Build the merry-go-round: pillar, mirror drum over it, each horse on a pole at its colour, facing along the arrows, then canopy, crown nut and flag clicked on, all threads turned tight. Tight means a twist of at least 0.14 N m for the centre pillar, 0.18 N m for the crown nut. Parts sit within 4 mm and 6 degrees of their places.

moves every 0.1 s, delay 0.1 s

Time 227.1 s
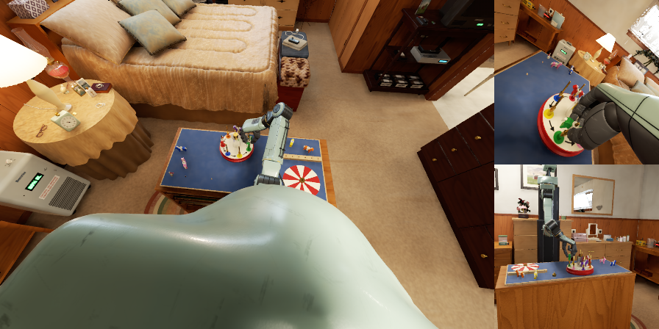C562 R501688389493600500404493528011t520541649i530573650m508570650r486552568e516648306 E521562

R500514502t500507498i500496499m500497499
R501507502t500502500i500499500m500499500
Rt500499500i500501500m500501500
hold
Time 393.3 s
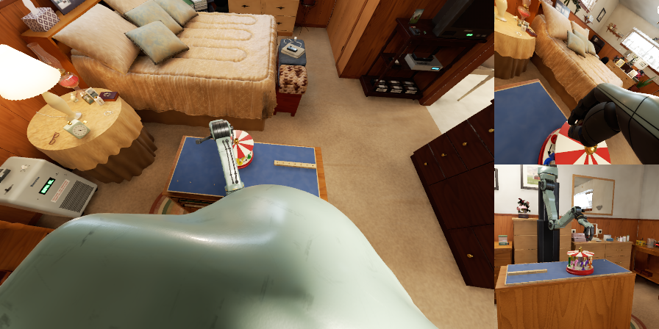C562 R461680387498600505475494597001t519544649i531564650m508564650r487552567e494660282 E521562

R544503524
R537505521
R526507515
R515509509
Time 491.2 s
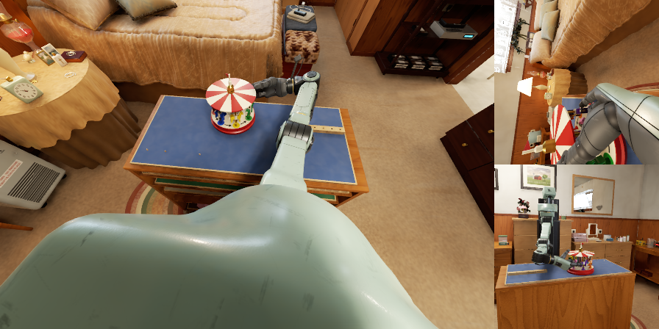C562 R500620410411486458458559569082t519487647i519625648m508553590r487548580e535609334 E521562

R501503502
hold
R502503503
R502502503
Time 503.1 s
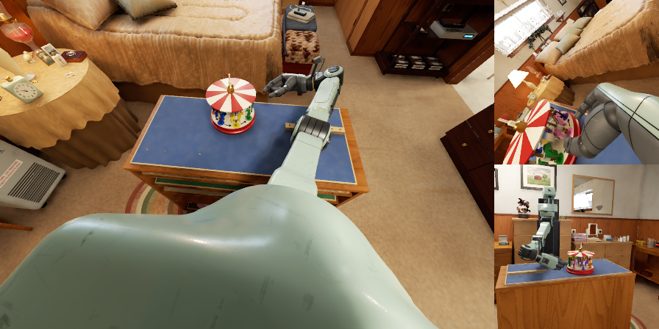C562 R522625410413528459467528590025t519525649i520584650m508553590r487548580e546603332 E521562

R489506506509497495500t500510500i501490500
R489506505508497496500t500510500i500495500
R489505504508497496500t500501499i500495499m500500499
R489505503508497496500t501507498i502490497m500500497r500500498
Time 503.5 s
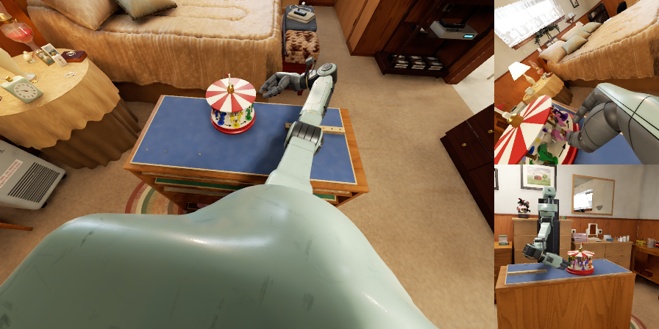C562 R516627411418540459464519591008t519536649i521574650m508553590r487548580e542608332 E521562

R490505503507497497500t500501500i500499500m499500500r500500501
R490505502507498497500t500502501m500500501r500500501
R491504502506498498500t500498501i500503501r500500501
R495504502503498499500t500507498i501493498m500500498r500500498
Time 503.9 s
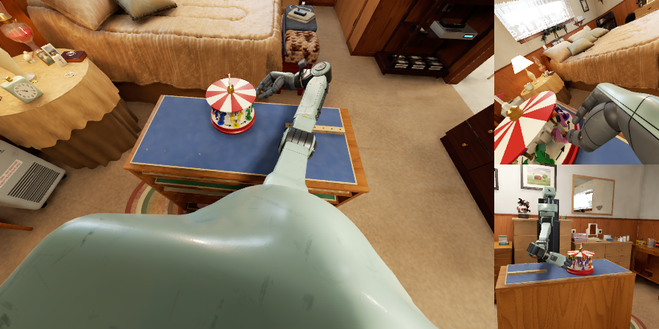C562 R511629411422549462461510592005t520538649i521572650m508553589r487548580e538614330 E521562

Rt500502500i500501500m499500500r500500499
Rm500500501r500500501
Rm500500501r500500501
hold
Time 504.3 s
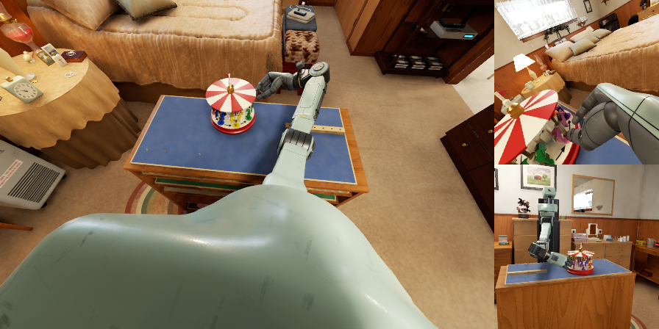C562 R510629410423550461460509591003t519540649i522571650m508553590r487548580e537615330 E521562

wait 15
R501502504
hold
R501502504
hold
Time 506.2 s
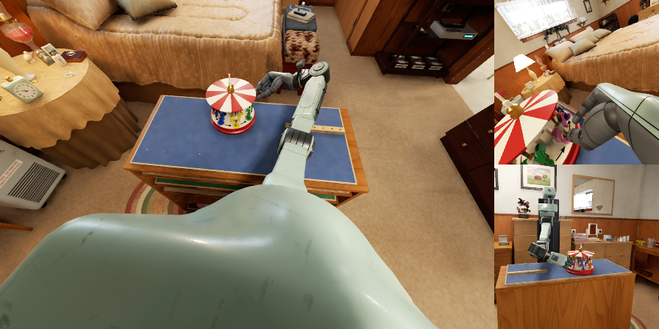C562 R510629411423550461460509591004t519539649i521572650m508553590r487548580e537614330 E521562

hold
R500502504500499500500
R498501503499497500500
R495501501
R493502499
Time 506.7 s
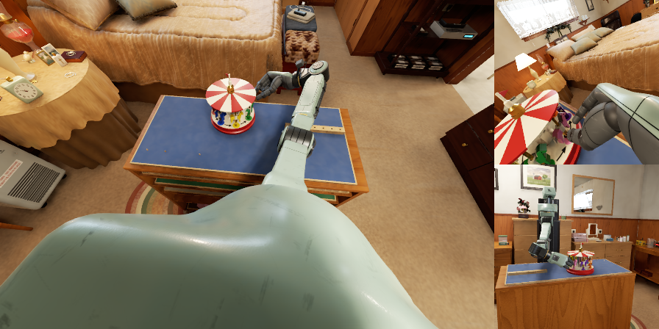C562 R509629411424550459458510590004t519539649i521572650m508553590r487548580e537613331 E521562

R492503498
R492502498
R494502500
R497502501
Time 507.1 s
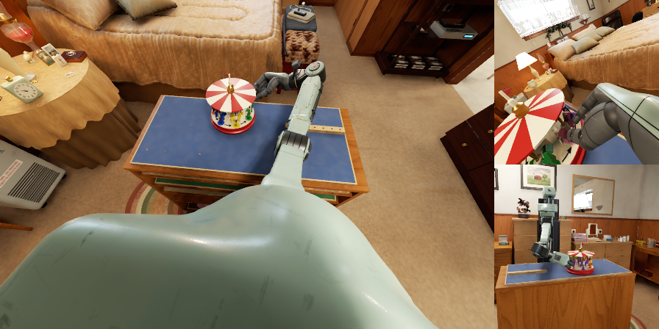C562 R505629409424550459458510590004t519539649i521572650m508553590r487548580e534617329 E521562

R499502502
R499502501
R498502501
R498503501
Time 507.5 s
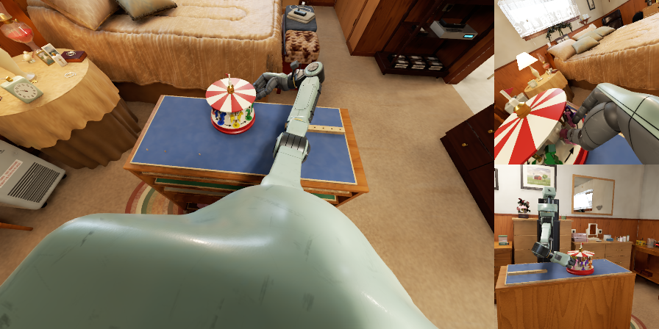C562 R504629408424550459458510590004t519539649i521572650m508553590r487548580e534618329 E521562

R499503502
R498503502
Ri499501500
R497502501
hold
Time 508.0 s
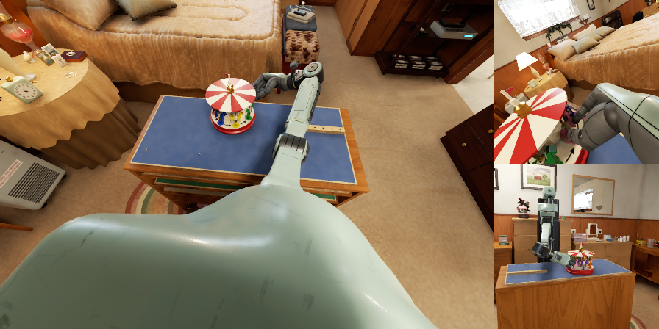C562 R504629408424550459458510590004t519540649i521572650m508553590r487548580e533619329 E521562

hold
R498503502i500502500
R499503502t502499500
R500503503
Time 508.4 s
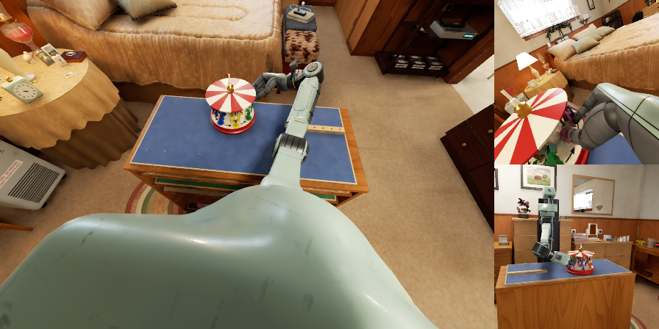C562 R504629408424550459458510590004t518540649i521573650m508553590r487548580e533619329 E521562

R501503503i499502501
R504502504t501503500i500499500
R507502506t501507499i501495499m500500497r500500497
R511502508t499500500i500499500m500499500r499500500
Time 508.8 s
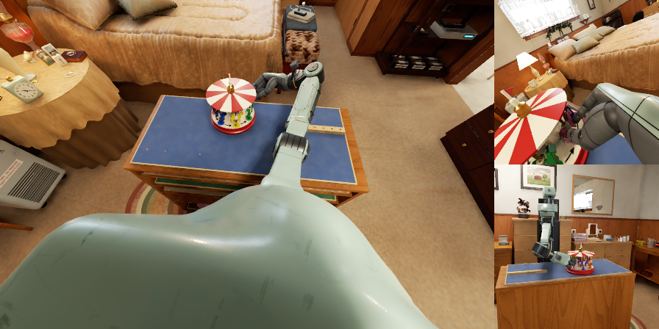C562 R505629408424550459458510590003t520541648i521573650m508553589r487548580e534618329 E521562

R513502509m500500501r500500501
R512502509
R510502508t500498500
R507502506
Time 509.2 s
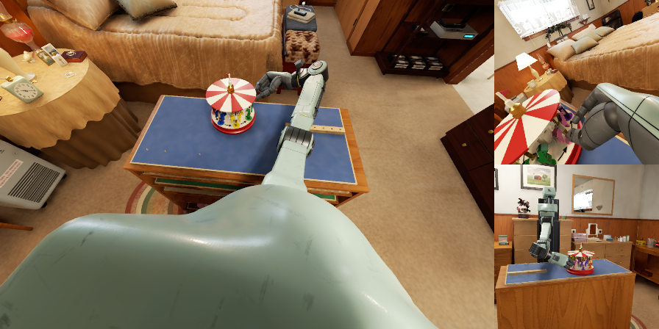C562 R509629411424550459458510590003t519540648i521573650m508553590r487548580e536613331 E521562

hold
hold
hold
hold
R500502504500497500500
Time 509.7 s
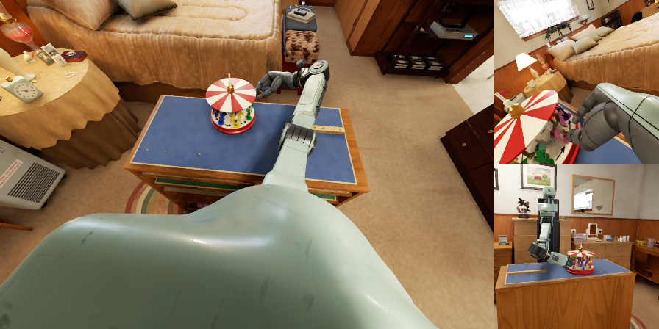C562 R510629411424550459458510590004t519539648i521573650m508553590r487548580e537611332 E521562

R498502504500495500500
R495502502500496500500
R493503500
R491502499
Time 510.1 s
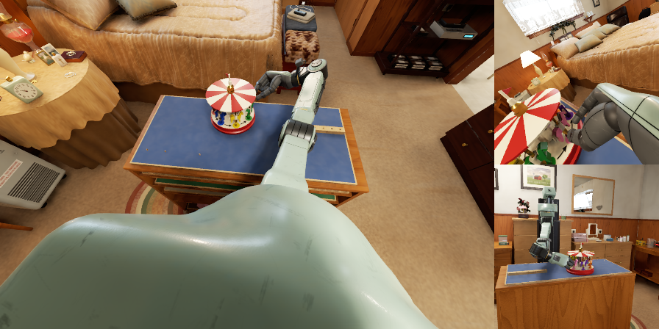C562 R509629410426550455453510588004t519539648i521573650m508553590r487548580e537608334 E521562

R491502498
R494503500
R498502502
R499502502
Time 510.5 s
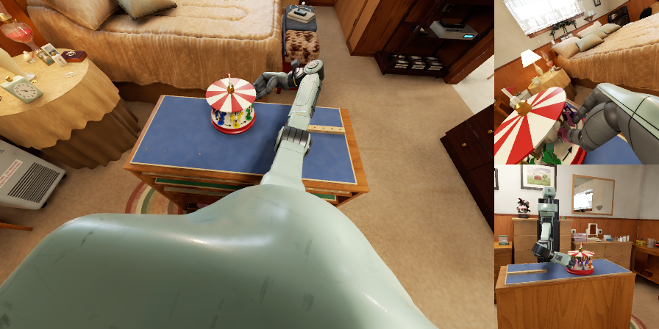C562 R505629409426550455453510588004t519539648i521573650m508553590r487548580e535613332 E521562

R499502502
R499502502
R499502502
R499502502
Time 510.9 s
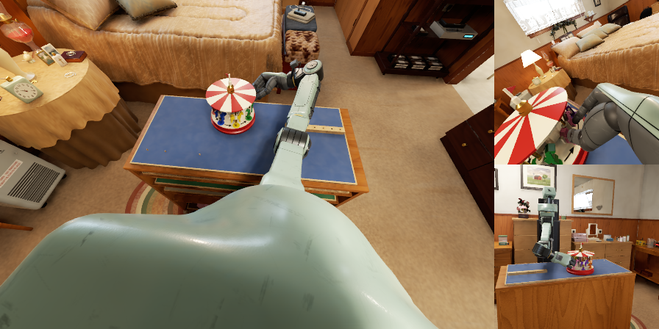C562 R504629408426550455453510588004t519539648i521573650m508553590r487548580e534614331 E521562

R498502502
R498502501
R497503501t501500501
hold
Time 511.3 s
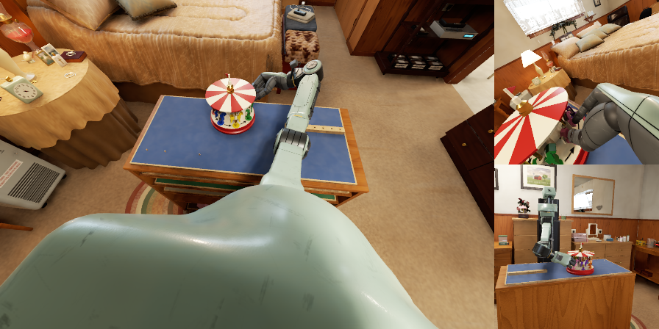C562 R504629408426550455453510588004t518540648i521573650m508553590r487548580e533615331 E521562

Ri500501500
R498503502t502500500
R499503502
R500503503
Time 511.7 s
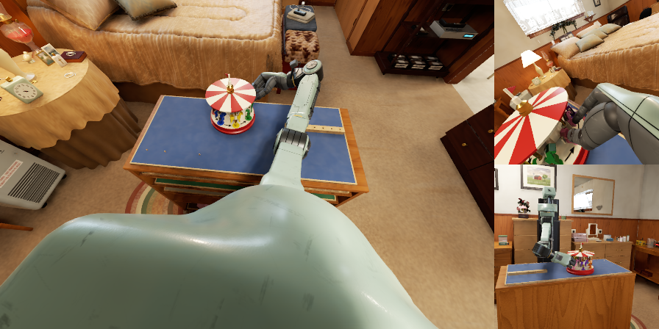C562 R504629408426550455453510588004t519540649i521573650m508553590r487548580e533615331 E521562

R501503503t502499500
R503503505
R506502506
R511502508
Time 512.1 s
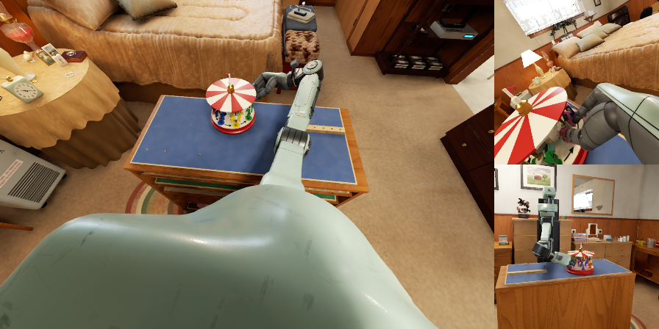C562 R505629408426550455453510588005t520539649i521573650m508553590r487548580e534614331 E521562

R514502510t499500500
R513502510
R511502509i500499500
R507503507i500499500
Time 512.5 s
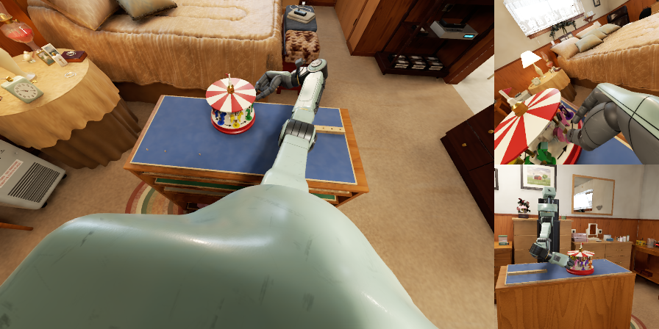C562 R509629411426550455453510588005t520539649i521573650m508553590r487548580e537608334 E521562

Ri499500500
Ri500501500
hold
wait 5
R498502501500503500500
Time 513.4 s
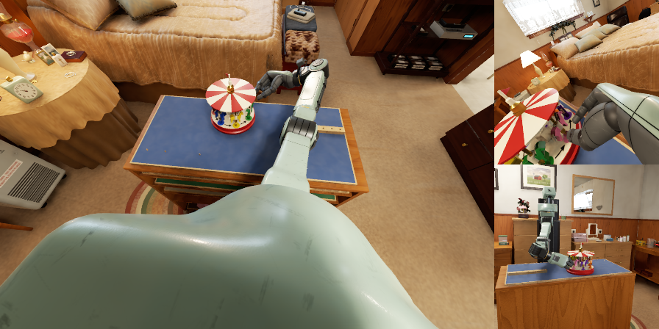C562 R510629411426550455453510588005t520539649i521573650m508553590r487548580e538606334 E521562

R494502498500506500500
R491503496
R490502497
R492502498499500500500
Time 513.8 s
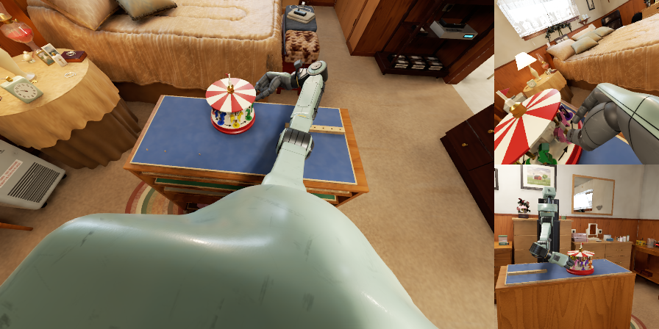C562 R508629409424550459458510590005t520539649i521573650m508553590r487548580e535615330 E521562

R494502499
R496501500
R497502501500500501500
R498502502
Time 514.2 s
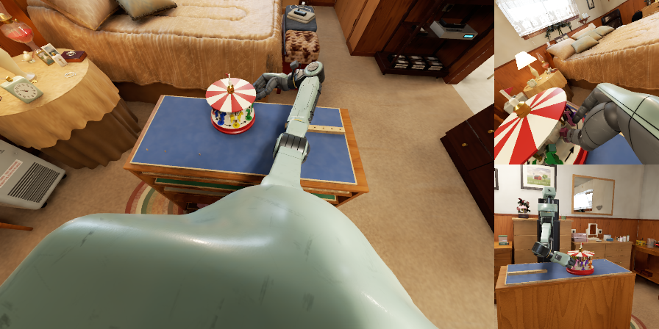C562 R504629408424550459458510590005t520539649i521573650m508553590r487548580e534619329 E521562

R498502502t500501500
R497502501
hold
R497503501t501501500
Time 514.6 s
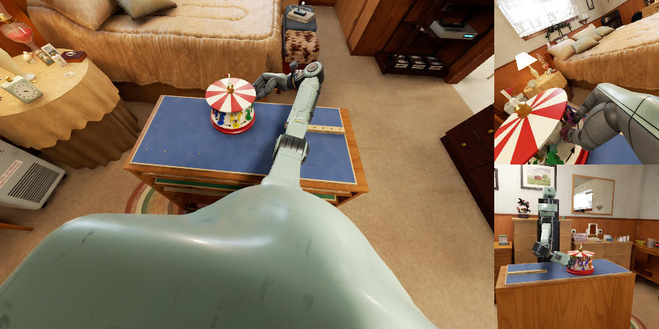C562 R504629407424550459459510590005t518539649i521573650m508553590r487548580e533620328 E521562

Ri500499500
Rt502500500
hold
Rt503500500
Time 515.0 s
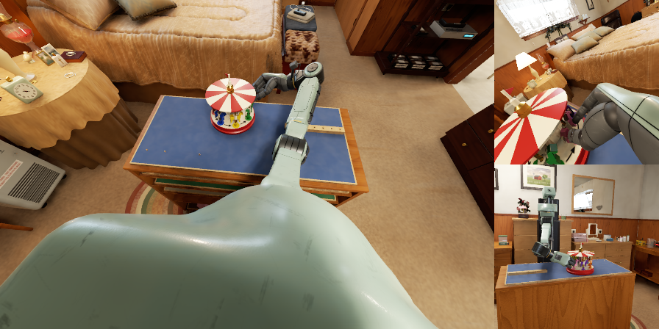C562 R504629407423550459459510590004t518540649i521573650m508553590r487548580e533620328 E521562

R498503502
R499503502
R500502503t503500500
R503502504
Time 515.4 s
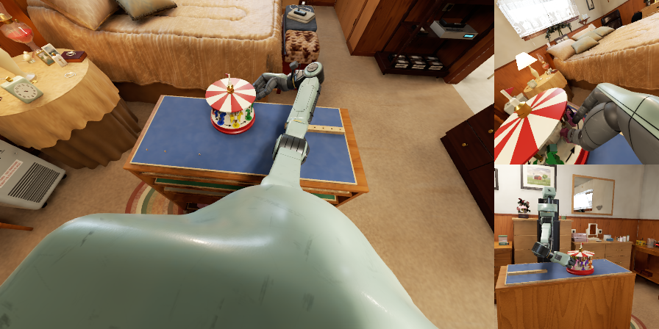C562 R504629408424550459458510590004t519539648i521573650m508553590r487548580e533619328 E521562

R506503506t503500500
R510503507t501500500
R512502508t499500500
R513501509t498500500
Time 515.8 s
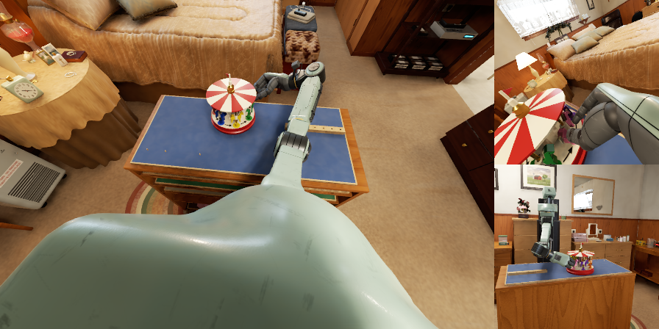C562 R506629409424550459458510590004t521540648i521573650m508553590r487548580e535617329 E521562

R511502508
R507502506
hold
hold
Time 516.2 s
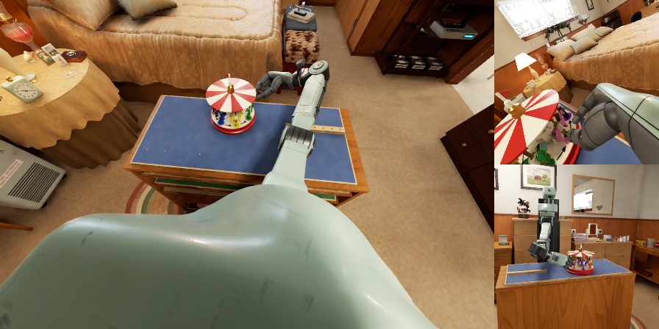C562 R510629411424550459458510590004t520540648i521573650m508553590r487548580e537612331 E521562

hold
hold
R507501503500501503500t500496500i500504500
R512500503500502506500t500493500i499508500
R515499502500502507500t500490500i499510500
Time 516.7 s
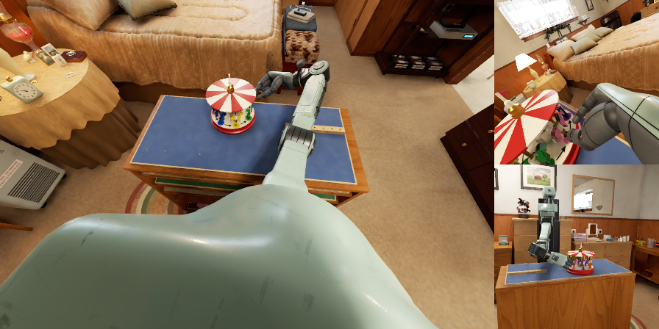C562 R511629410423549460459509591005t520539648i521573650m508553590r487548580e538612331 E521562

R515499502500502508500t500489500i499511500
R516499501500502509500t500489500i499511500
R517499500500502509500t500489500i499511500
R519499499500503509500t500489500i499511500
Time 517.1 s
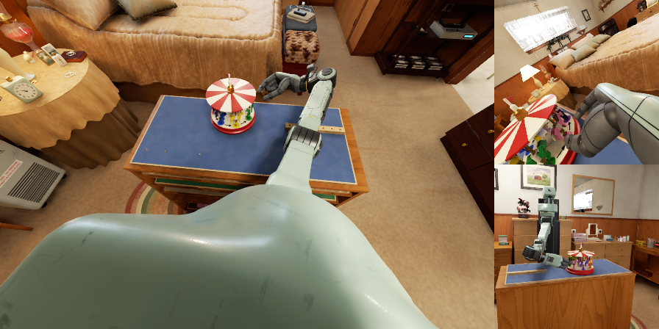C562 R517627410416539462461504592024t520526649i520587650m508553590r487548580e542611330 E521562

R520499498501503510500t500488500i500511500
R518499497501502510500t500488500i500511500
R517499497501502509500t500489500i500511500
R516499497501502508500t500489500i500511500
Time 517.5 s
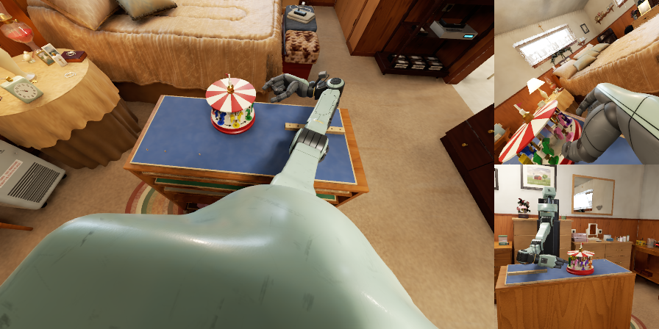C562 R524625407410527466464497593046t519512649i520601650m508553590r487548580e547612327 E521562

R516500497502502508500t500489500i500511500
R515501496502502508500t500489500i500510500
R513501497501502507500t500489500i500510499
R509501500t500490499i500509498
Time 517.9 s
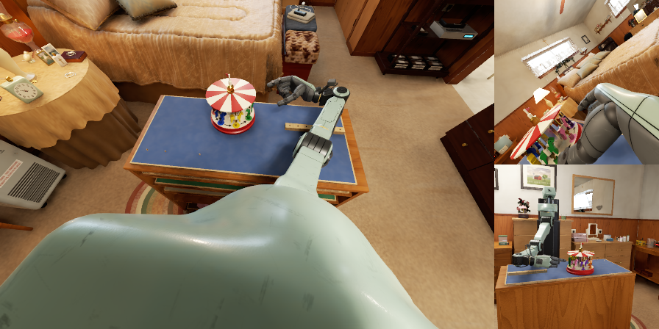C562 R530623404406517470468490594068t519497649i519616650m508553590r487548580e550614324 E521562

hold
hold
hold
hold
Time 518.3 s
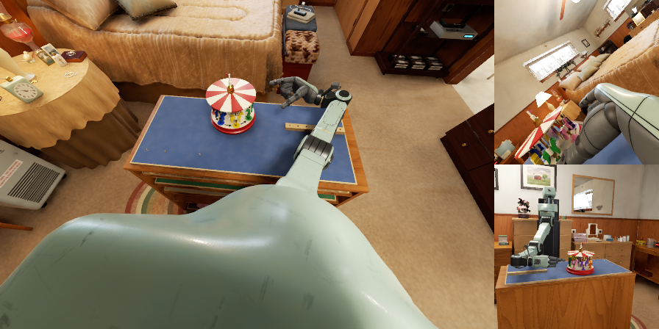C562 R531622403405514471469489595082t519487648i519625648m508553590r487548580e550615323 E521562

R502503504
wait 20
R507497499
R512489493
R519482487
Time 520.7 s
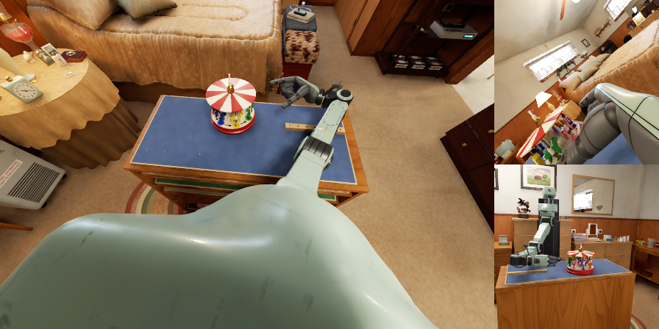C562 R533620401405514471469489595082t519487648i519625648m508553590r487548580e550616322 E521562

R523476483
R525473481500499501500
R526473481
R523476483
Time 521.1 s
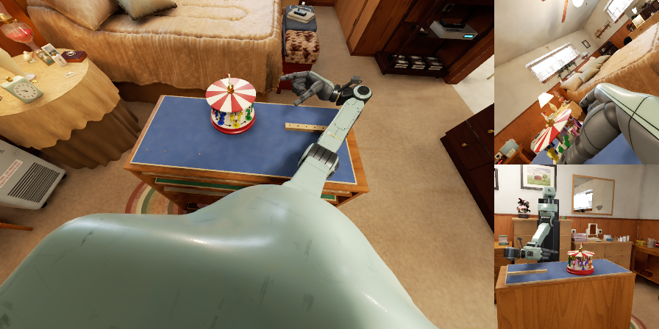C562 R542609393405514471469489594082t519487648i519625648m508553590r487548580e554619317 E521562

R519481486
R514487491
R509492496
R505497499
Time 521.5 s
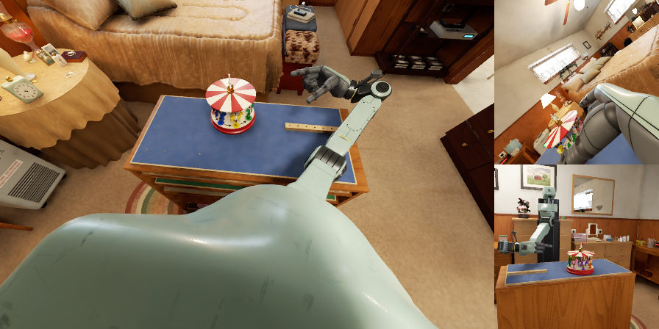C562 R549600386405514471469489594082t519487648i519625648m508553590r487548580e559618314 E521562

R503501502
hold
R502502503
hold
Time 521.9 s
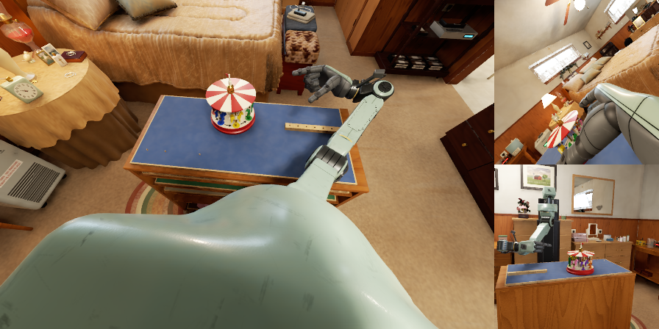C562 R549600386406514470469489594082t519487648i519625648m508553590r487548580e559617314 E521562

hold
hold
hold
hold
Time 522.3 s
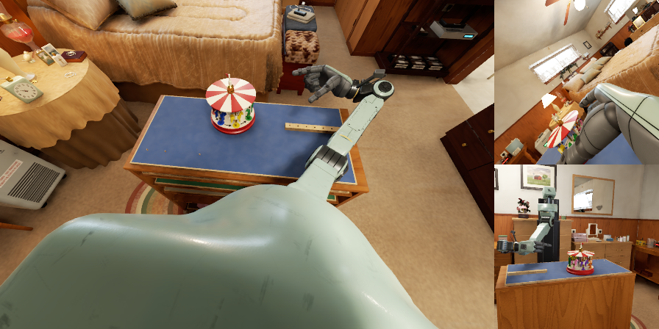C562 R549599386406514470469489594082t519487648i519625648m508553590r487548580e559617314 E521562

R502502503
hold
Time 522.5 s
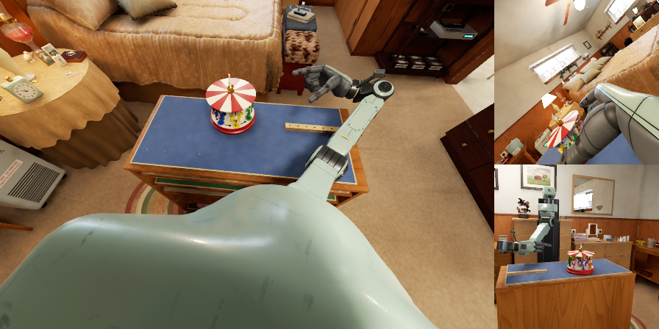C562 R549599386406513470469489594082t519487648i519625648m508553590r487548580e559617314 E521562

hold
hold
hold
hold
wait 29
done
